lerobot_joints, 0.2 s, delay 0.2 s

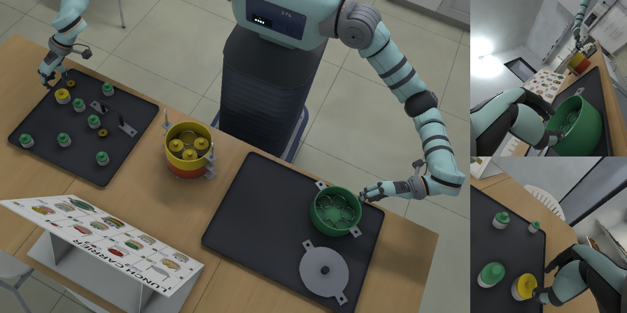R joints 94 103 -100 99 -125 48 -130, 548 -526 79, 0 0 -100, 88 -47 0, 17, tips 13 18 104, 13 60 105, 5 36 62. L joints 19 60 20 79 147 -96 -41, 507 441 92, 27 -43 -86, -46 73 -51, 27, tips 13 -20 104, 18 -59 105, 4 -59 105. Torso joints 136. Base. Camera 1118 222 1125, -48 -13 -87, -40 91 8
{"right_j1.pos": 94.3, "right_j2.pos": 102.7, "right_j3.pos": -99.7, "right_j4.pos": 98.6, "right_j5.pos": -125.1, "right_j6.pos": 47.6, "right_j7.pos": -130.1, "right_grip.pos": 21, "right_thumb_x.pos": 12.9, "right_thumb_y.pos": 18.5, "right_thumb_z.pos": 104.4, "right_index_x.pos": 12.9, "right_index_y.pos": 60.3, "right_index_z.pos": 105.2, "right_middle_x.pos": 5.2, "right_middle_y.pos": 36.4, "right_middle_z.pos": 62.2, "left_j1.pos": 19.3, "left_j2.pos": 60.2, "left_j3.pos": 20.4, "left_j4.pos": 79.1, "left_j5.pos": 147.4, "left_j6.pos": -95.6, "left_j7.pos": -41.4, "left_grip.pos": 33, "left_thumb_x.pos": 12.9, "left_thumb_y.pos": -20.1, "left_thumb_z.pos": 104.1, "left_index_x.pos": 18.1, "left_index_y.pos": -58.9, "left_index_z.pos": 105.1, "left_middle_x.pos": 3.7, "left_middle_y.pos": -59.5, "left_middle_z.pos": 104.9, "t1.pos": 135.9, "forward.pos": 0.0, "left.pos": 0.0, "turn_left.pos": 0.0}

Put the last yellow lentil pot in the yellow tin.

{"right_j1.pos": 92.1, "right_j2.pos": 100.9, "right_j3.pos": -100.3, "right_j4.pos": 97.8, "right_j5.pos": -126.8, "right_j6.pos": 45.4, "right_j7.pos": -127.2, "right_grip.pos": 13, "right_thumb_x.pos": 12.9, "right_thumb_y.pos": 23.5, "right_thumb_z.pos": 104.4, "right_index_x.pos": 12.9, "right_index_y.pos": 56.1, "right_index_z.pos": 105.2, "right_middle_x.pos": 5.2, "right_middle_y.pos": 36.3, "right_middle_z.pos": 62.2, "left_j1.pos": 19.3, "left_j2.pos": 60.2, "left_j3.pos": 20.4, "left_j4.pos": 79.1, "left_j5.pos": 147.3, "left_j6.pos": -95.6, "left_j7.pos": -41.4, "left_grip.pos": 33, "left_thumb_x.pos": 13.0, "left_thumb_y.pos": -19.8, "left_thumb_z.pos": 104.2, "left_index_x.pos": 18.1, "left_index_y.pos": -59.0, "left_index_z.pos": 105.0, "left_middle_x.pos": 3.8, "left_middle_y.pos": -59.5, "left_middle_z.pos": 104.9, "t1.pos": 135.9, "forward.pos": -0.1, "left.pos": -0.1, "turn_left.pos": 0.0}
